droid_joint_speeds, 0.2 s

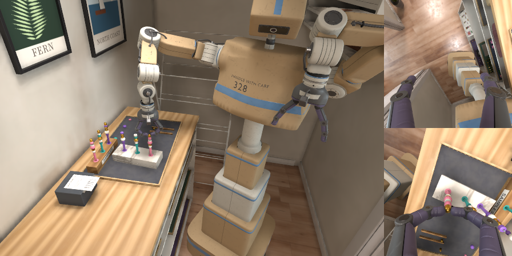R joints 113 45 -130 103 -63 10 -169, 385 -355 165, 1 0 -100, 70 -72 0, 8, tips 0 -13 127, 0 12 128. L joints 145 28 -113 106 -84 47 -109, 332 239 418, 0 0 -100, 0 -100 0, 126, tips 0 75 146, 0 -74 147. Torso joints 630. Base. Camera 1030 308 806, -70 -46 -54, -57 82 4

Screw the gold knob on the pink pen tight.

[0.08, 0.01, 0.02, 0.01, -0.07, 0.06, 0.00, 1.00, 0.000, 0.005, -0.001, 0.000, -0.007, -0.001, 0.00, 0.00, 0.00, 0.00, 0.00, 0.00, -0.01, 0.00, 0.000, 0.000, 0.000, 0.000, 0.000, 0.000, -0.001, 0.000, 0.000, 0.00]
